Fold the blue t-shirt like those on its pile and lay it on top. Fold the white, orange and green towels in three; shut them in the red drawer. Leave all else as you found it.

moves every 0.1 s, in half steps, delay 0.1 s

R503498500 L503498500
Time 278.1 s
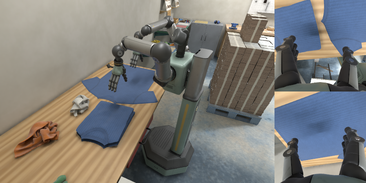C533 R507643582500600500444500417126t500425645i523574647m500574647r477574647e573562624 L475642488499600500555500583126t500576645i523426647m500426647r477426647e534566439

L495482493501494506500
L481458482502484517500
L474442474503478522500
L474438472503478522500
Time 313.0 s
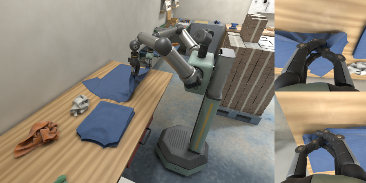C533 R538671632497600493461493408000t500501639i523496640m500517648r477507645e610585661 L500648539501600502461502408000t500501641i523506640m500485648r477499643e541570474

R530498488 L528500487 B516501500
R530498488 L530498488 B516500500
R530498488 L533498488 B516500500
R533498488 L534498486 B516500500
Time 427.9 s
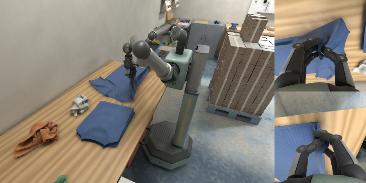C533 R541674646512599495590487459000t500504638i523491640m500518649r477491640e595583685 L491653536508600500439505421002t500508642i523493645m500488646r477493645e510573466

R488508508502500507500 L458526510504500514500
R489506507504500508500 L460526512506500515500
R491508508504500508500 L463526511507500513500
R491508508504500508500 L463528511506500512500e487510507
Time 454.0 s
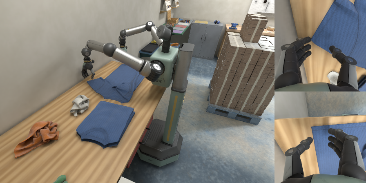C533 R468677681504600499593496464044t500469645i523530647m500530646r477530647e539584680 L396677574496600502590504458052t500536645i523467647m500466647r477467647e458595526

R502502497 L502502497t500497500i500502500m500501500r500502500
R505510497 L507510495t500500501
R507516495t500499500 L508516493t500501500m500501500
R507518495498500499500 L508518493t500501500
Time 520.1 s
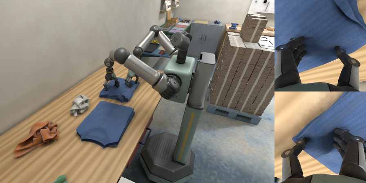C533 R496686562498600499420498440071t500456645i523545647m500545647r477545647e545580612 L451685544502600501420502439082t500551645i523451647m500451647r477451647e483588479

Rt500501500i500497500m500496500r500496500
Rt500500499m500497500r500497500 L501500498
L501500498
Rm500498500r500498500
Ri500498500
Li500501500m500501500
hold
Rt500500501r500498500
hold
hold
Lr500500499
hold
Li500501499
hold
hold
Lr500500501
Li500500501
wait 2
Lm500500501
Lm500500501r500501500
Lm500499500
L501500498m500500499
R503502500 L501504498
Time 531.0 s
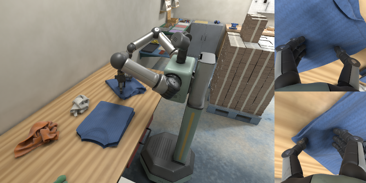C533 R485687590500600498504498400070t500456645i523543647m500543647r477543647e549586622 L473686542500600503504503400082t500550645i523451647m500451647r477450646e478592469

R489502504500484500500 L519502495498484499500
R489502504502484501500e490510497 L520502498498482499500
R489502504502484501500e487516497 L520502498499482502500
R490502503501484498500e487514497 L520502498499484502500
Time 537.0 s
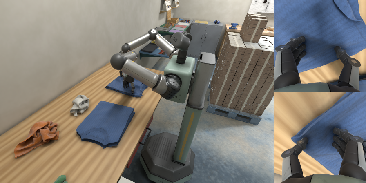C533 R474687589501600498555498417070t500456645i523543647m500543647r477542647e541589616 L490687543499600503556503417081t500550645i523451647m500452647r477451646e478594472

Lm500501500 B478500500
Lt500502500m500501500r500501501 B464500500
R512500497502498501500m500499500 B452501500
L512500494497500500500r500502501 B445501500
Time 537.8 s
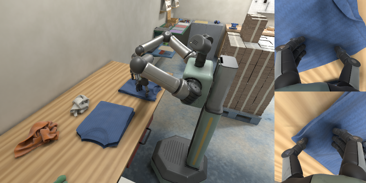C533 R506686576501600498556498417068t500455645i523541647m500542646r477541646e573589603 L522686529498600502556503417083t500551645i523451647m500450647r477450647e510593459

B458500500
Lm500502500 B469500500
Lt500501500 B482500500
Lm500502500
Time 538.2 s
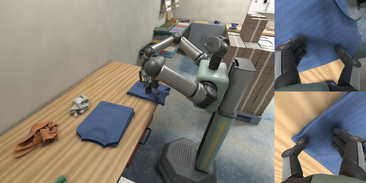C533 R524686568501600498556498417068t500455645i523541647m500542646r477541646e590589595 L540686522498600502556503417083t500551644i523451647m500451646r477451647e528594451

Lr500503500
Rr500499500
hold
Lt500499500r500501500
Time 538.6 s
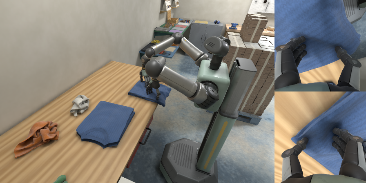C533 R524687568501600498556498417069t500456645i523542647m500543646r477543646e591589594 L540687522499600502556502417082t500552645i523452647m500452646r477453647e529594451

hold
R502502501 Lr500501500
Lm500500501r500501500
Lt500499501r500501500
Lr500501500
R501498498500500500500 L501498498500500500500i500500499r500501500
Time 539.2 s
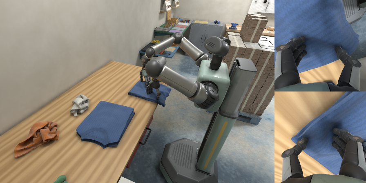C533 R525687568501600498556498417069t500456645i523542647m500542646r477542646e591589595 L541687521499600502556502417082t500551645i523452647m500451647r477452646e529594451

Lr500500501
Lr500500501
Li500500501
Lr500500499
Lm500500499
hold
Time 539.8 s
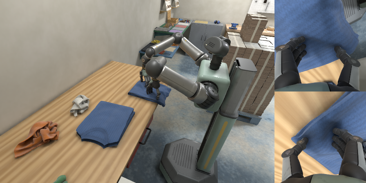C533 R525686568501600498556498417068t500456645i523542647m500542646r477542646e591589595 L541686521499600502556503417082t500550645i523451647m500451647r477451647e529593451

hold
hold
Lt500500499
hold
Lr500501500
Lr500501501
Li500500499
hold
hold
Lm500500501
hold
Lt500500501i500500501
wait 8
Lm500500499
Lr500500499
Lt500500499
hold
hold
Lr500500501
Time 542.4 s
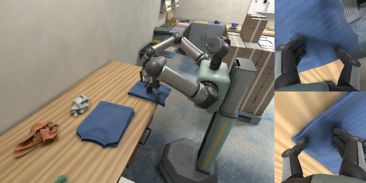C533 R525686568501600498556498417068t500456645i523542647m500542646r477542646e591589594 L541686521499600502556502417082t500551644i523451647m500451646r477451646e529593451

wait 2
Li500500499
Lm500501500
Lt500500501m500501501
hold
R502488501 L501490498i500500501e506488502
R502452501 L501454498500502500500e524454496
R501426498500498503500 L500428500499508502500e532442492
R502434497503496505500i500501500m500501500r500501500 L500434497498520506500e529452495
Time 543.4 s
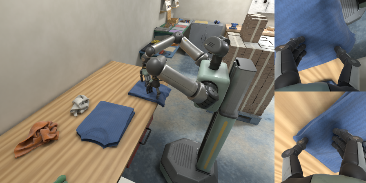C533 R525682568501600498556498417068t500456645i523542647m500542646r477541646e593587594 L541682521499600502556502417082t500551645i523451647m500451647r477451647e531589450

R501458498505496507500t500496500i500504500m500505500r500505500 L495458496498528509500m500499500e528456500
R499472502504494508500t500493500i500507500m500508500r500508500 L488472496498532509500e531456499
R499476502504494508500 L484476495497534507500e524468499
R497476500504494508500m500504500 L479478494497534507500e517478495
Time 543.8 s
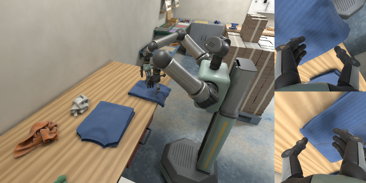C533 R524672568496600500559503419074t500454645i523545647m500545647r477545647e597581593 L539672521493600501539504408082t500551645i523451647m500451647r477451647e538578449

R494478501505494507500 L478478493498534509500
R494482501505494507500 L475482490498534509500
R494484501505494509500 L472484490498534509500
R493486502504494508500 L471486492499532507500
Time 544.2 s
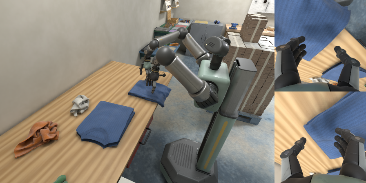C533 R523667569491599504562509422082t500450645i523548647m500549647r477548647e599578593 L534667519487599502512503401082t500551645i523451647m500451647r477451647e541574447

R492486504504494508500 L468486492498534509500
R492488504504494508500 L468488492498534509500
R493488502504494508500 L468490492498534509500
R493490502504494508500 L468490492498532509500
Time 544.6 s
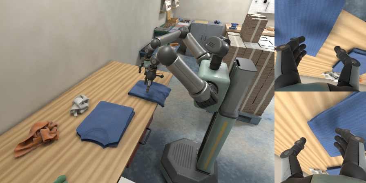C533 R521665570485599506565514425082t500449645i523548647m500549647r477548647e601577593 L527665518483598504489502401082t500551645i523451647m500451647r477451647e543572443

R493490502505494509500 L469488493498532509500
R492490504505494509500 L471490495498534509500
R493490502505494507500 L474490497497534510500
R493490502507494511500 L476490498494532513500
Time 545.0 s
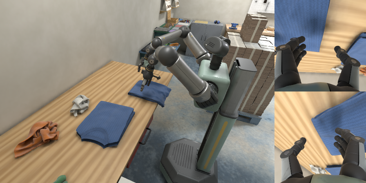C533 R519662571477597509567522429082t500449645i523548647m500549647r477548647e603576594 L519662517477597508462499408082t500551645i523451647m500451647r477451647e543571440

R493488502508494512500 L477490500492528517500
R493488502510494513500 L479490501489528520500
R493490502510492513500 L479490501489528520500
R492490501509492515500 L476490501489528520500
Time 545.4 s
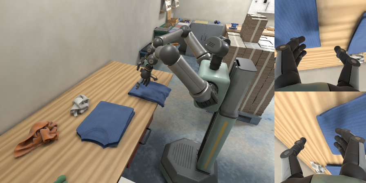C533 R516660571469594513568532434082t500449645i523548647m500549647r477548647e604574594 L513660517468594508442487419082t500551645i523451647m500451647r477451647e545569441

R492490501509492515500 L476490501492528519500
R490490503510494513500 L476490501492528519500
R489492501510494513500 L476492501492526519500
R488492498510492513500 L476492504489526520500e509492507
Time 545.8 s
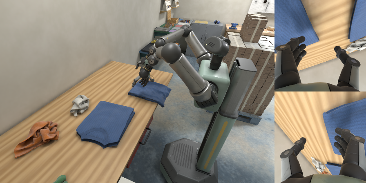C533 R514658572459589518568543441082t500449645i523548647m500549647r477549647e606574595 L507658517456589510429473435082t500551645i523451647m500451647r477451647e547567442

R490492500509492515500e504494498 L476492504489528520500e509492507
R490492503509494515500 L476492504492528519500e504496501
R489494501510494513500 L478494503492528519500
R488494498510492513500 L476496501489528520500
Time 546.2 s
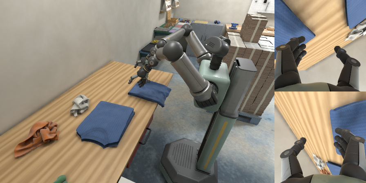C533 R511657573449583521566554448082t500449645i523548647m500549647r477549647e608572595 L501657519446583514423457453082t500551645i523451647m500451647r477451647e549566442

R488494498510492513500 L475494503491528518500
R489496501509494515500 L478496505491528518500e484514488
R490498500509494515500t500499500i500502500m500502500r500502500e494514511 L479498504491526521500t500501500i500499500m500499500r500499500e476522486
R489498501509494515500 L479500504493524522500
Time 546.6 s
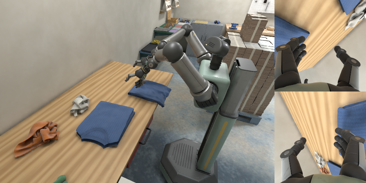C533 R508656573439576524562564456082t500449645i523548647m500549647r477549647e608572595 L495656520438576520422443474082t500551645i523451647m500451647r477451647e548567440

R489500501512494517500t500498500 L478500505491522524500t500503500i500497500m500497500r500497500
R490500500514494521500t500495500i500505500m500504500r500505500 L478500505490516528500t500506500i500494500m500494500r500494500
R491502498514496524500t500498500i500502500m500502500r500502500 L479502507492512532500t500503500i500498500m500498500r500498500e486516524
R490504500514496524500t500495500i500505500m500504500r500505500e478522505 L479502507492510532500t500505500i500496500m500496500r500496500e474528523
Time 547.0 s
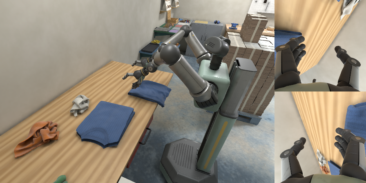C533 R504656573429565527555576464086t500448645i523551647m500551647r477551647e607575596 L490656521428565525431428490087t500553645i523448647m500448647r477448647e545569441

R488504498516496525500t500499500i500501500m500501500r500501500e474534513 L479504507492510532500t500502500i500499500m500499500r500499500e471534523
R487506500516496525500t500495500i500504500m500504500r500504500e474534507 L479506507494510533500t500505500i500495500m500495500r500495500e470538525
R488506498514496524500t500499500i500501500m500501500r500501500e473532504 L479506507494510533500t500502499i500499499m500498499r500499499e472540526
R490506497516496525500t500495500i500504500m500504500r500504500e472534503 L479504507494510533500t500504499i500496499m500496499r500496499e476536530
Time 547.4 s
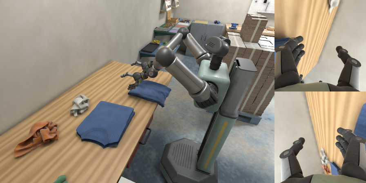C533 R501657573418547532540588475091t500445646i523554647m500554647r477554647e602580598 L484657523416547528451413500094t500556645i523445647m500445647r477445647e540575445

R488506496516496525500t500498500i500501500m500502500r500501500e471542508 L479506507493510535500t500502500i500498500m500498500r500498500e476540527
R487508497516496525500t500495500i500504500m500505500r500504500e473552514 L481508508491510534500t500505500i500495500m500495500r500495500e471548520
R488506498513496523500t500493500i500507500m500507500r500507500e479546517 L484508508493508528500t500508500i500493500m500493500r500493500e472546513
R496504499507498513500t500490500i500510500m500510500r500510500e490526510 L492504504498504516500t500510500i500490500m500490500r500490500e484528508
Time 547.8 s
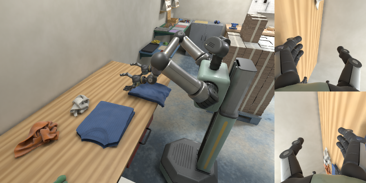C533 R498658573410527533524596487098t500441646i523557647m500557647r477557647e596589599 L479658525409527532475404509101t500560645i523441647m500441647r477441647e534584450

Rt500490500i500511500m500511500r500511500 Lt500511500i500490500m500490500r500490500
Rt500488499i500511499m500509500r500511499 Lt500510500i500492500m500490500r500492500
Rm500507500r500508500 Li500494500r500494500
Ri500504500r500504500
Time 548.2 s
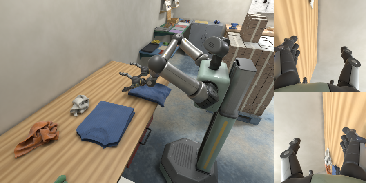C533 R497659573408520533518598490122t500430646i523570647m500570647r477570647e595592601 L478659525408521533482402510126t500572645i523430647m500429647r477430647e532587451

Rm500502500
R501498496
R501498496
hold
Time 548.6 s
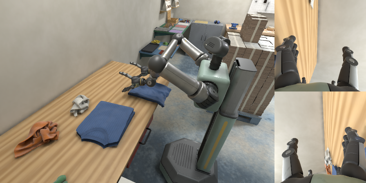C533 R497659573408520533518598490126t500424645i523574647m500574647r477574647e595592601 L478659525408521533482402510126t500575645i523426647m500426647r477426646e532587451

hold
B499500500
B494499500
B485499499
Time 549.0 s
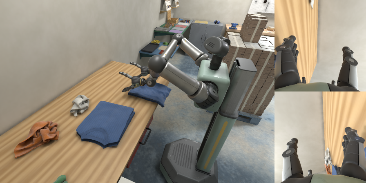C533 R497659573408521533518598490126t500424645i523574647m500574647r477574647e595592601 L478659525408521533481402510126t500576645i523426647m500426647r477426647e533587451

B474498499
B464497499
B457496499
B451496498
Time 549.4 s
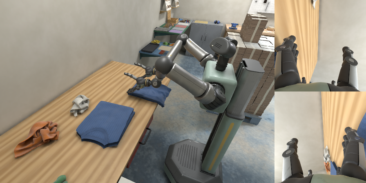C533 R507659570408521534518598490126t500424645i523574647m500574647r477574647e605592598 L488659522408521534481402510126t500576645i523426647m500426647r477426647e543587448

B444495498
B439494498
B435494498
B434495498
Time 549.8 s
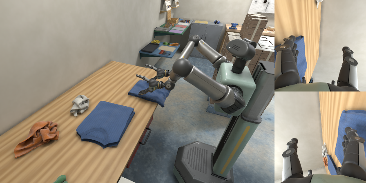C533 R534659563408521534518598490126t500424645i523574647m500574647r477574647e629592591 L515659515408521534481402510126t500576645i523426647m500426647r477426647e566587442

B434495498
B434494498
B437494498
B440495498
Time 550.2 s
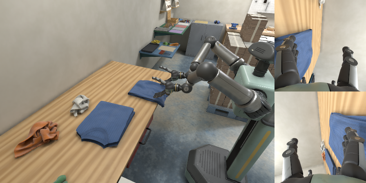C533 R563659555409520535518598490126t500424645i523574647m500574647r477574647e658592582 L544659507409521535482402510126t500576645i523426647m500426647r477426647e594587433

B445495498
B451496498
B458497498
B466497499
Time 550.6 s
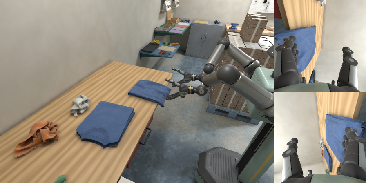C533 R587659548409520535518598489126t500424645i523574647m500574647r477574647e682592574 L567658501409521535482402511126t500576645i523426647m500426647r477426647e617587427

B475497499
B485498500
hold
hold
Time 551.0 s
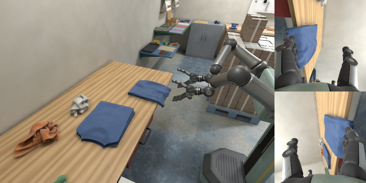C533 R596659546409520536518598489126t500424645i523574647m500574647r477574647e694592571 L576658498409521535482402511126t500576645i523426647m500426647r477426647e628587423

hold
hold
hold
hold
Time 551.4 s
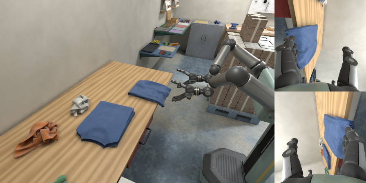C533 R595659546409521535518598489126t500424645i523574647m500574647r477574647e694592571 L575659498409521535482402511126t500576645i523426647m500426647r477426647e628587423

hold
hold
R501532493 L502534497
R502566488500498500500 L504566495500498500500
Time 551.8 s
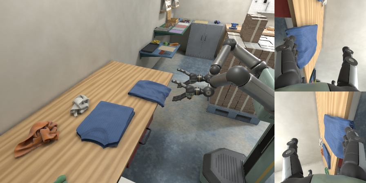C533 R596659546409520536518598489126t500424645i523574647m500574647r477574647e694592571 L575659498409521536482402510126t500576645i523426647m500426647r477426647e628587423

R500580490 L500580497
R499578494500498500500 L500580500e470578512
R499580494 L501578498e467586497
R495576496 L498578496e479566504
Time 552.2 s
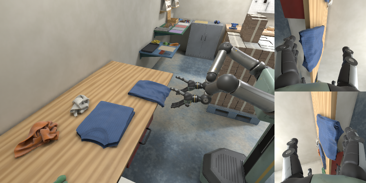C533 R595677544408521534518598489126t500424645i523574647m500574647r477574647e687599568 L575677498409521534482402511126t500576645i523426647m500426647r477426647e623601428

R494578501 L494578501e495542529
R491572505 L493572505e503528544
R495542503 L498540506e505512535
L502510501500500500500
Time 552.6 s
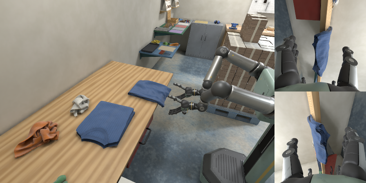C533 R593694545408520534518598490126t500424645i523574647m500574647r477574647e678605559 L573694498408521534482402511126t500576645i523426647m500426647r477426647e620613431

hold
R503496500
hold
hold
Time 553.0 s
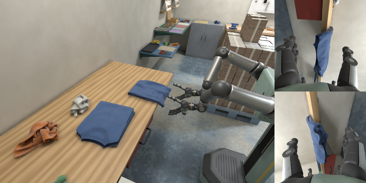C533 R593694545408520534518598490126t500424645i523574647m500574647r477574647e677606558 L573694498408521534482402511126t500576645i523426647m500426647r477426647e620614432

hold
R503498500 L504498501
hold
hold
hold
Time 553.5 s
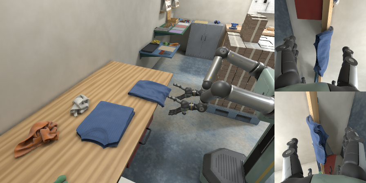C533 R593694545408521534518598490126t500424645i523574647m500574647r477574647e677606558 L573694499408521534482402511126t500576645i523426647m500426647r477426647e620614433

R485502506t500503500i500499500m500499500r500498500e502506507 L488502506t500498500i500501500m500502500r500501500
R468504511t500505502i500498501m500498501r500498501e505518517 L472504513t500496502i500502501m500502501r500502501e511480524
R465506515t500502500i500499500m500499500r500499500e502520514 L465502518500500500500t500499500i500501500m500501500r500501500e509486517
R464506513t500503500i500496500m500496500r500496500e498516506 L466504517t500497500i500504500m500504500r500504500e507494511
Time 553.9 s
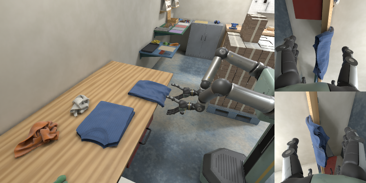C533 R588695547408520534518598490126t500427645i523573647m500573647r477573647e678608561 L569695501408520534482402510126t500574646i523427647m500427647r477427647e622612435

R463502511t500504499e496514499 L465502515t500497499e504498508
R464500513i500495500m500495500r500496500e494514498 L466500517t500497499i500504499m500505499r500504499e502502507
R465500515t500503500r500496500e494514495 L466500517t500497499i500504499m500504499r500504499e499506504
R468500515t500503500i500496500m500496500r500496500 L469500516t500497500i500504500m500504500r500504500e497510500
